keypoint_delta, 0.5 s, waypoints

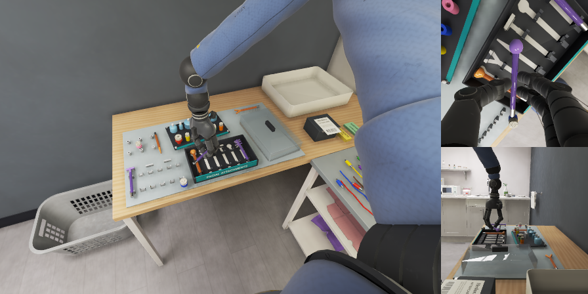R -64 660 596, 5 100 -4, 78 -6 -63, 7, tips 0 -16 176, 15 13 178, -15 14 178. Camera 754, 0 73 68, 100 0 0

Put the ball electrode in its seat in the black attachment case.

R601504528493499493491502531t500506498i500494498m500495498
